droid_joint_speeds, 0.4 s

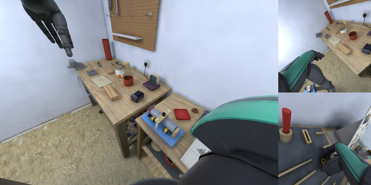R joints 49 111 -120 97 54 -45 150, -25 -682 24, 0 0 -100, -68 -73 0, 24, tips 15 27 124, 23 66 125, 6 66 125, -10 40 66, -21 39 60. L joints 101 12 -57 82 58 -110 57, 498 -7 544, 0 0 -100, -100 0 0, 96, tips 15 12 123, 21 -106 124, 4 -106 125, -13 -107 122, -28 -104 102. Torso joints 404. Base. Head -30 38. Camera 79 -43 626, 68 -39 -62, -50 -87 0

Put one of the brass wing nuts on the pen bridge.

[0.00, 0.00, 0.00, 0.00, 0.00, 0.00, 0.00, 0.87, 0.000, 0.013, 0.000, 0.000, -0.014, 0.000, 0.001, -0.015, 0.000, 0.000, 0.000, 0.000, 0.000, 0.000, 0.000, 0.00, 0.00, 0.00, 0.00, 0.00, 0.00, 0.00, 0.00, 0.000, 0.000, 0.000, 0.000, 0.000, 0.000, 0.000, 0.000, 0.000, 0.000, 0.000, 0.000, 0.000, 0.000, 0.000, 0.000, 0.000, 0.000, 0.000, 0.00, 0.00]
